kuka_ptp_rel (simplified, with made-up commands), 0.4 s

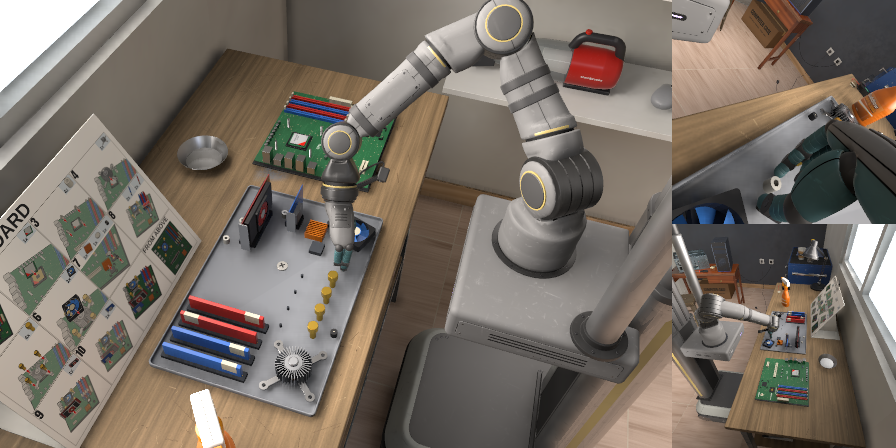R joints 51 47 62 116 -5 46 -96, 380 117 17, -1 0 -100, -27 96 0, 11, tips 13 23 104, 13 56 105, 5 36 62. Torso joints 489. Base. Camera 207 797 926, 18 -63 -76, -95 -31 3

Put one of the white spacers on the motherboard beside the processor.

GRIP(1.8)
SET_thumb({thumb_x -0.4, thumb_y 6.1, thumb_z 0.0})
SET_index({index_x 0.1, index_y -7.9, index_z 0.1})
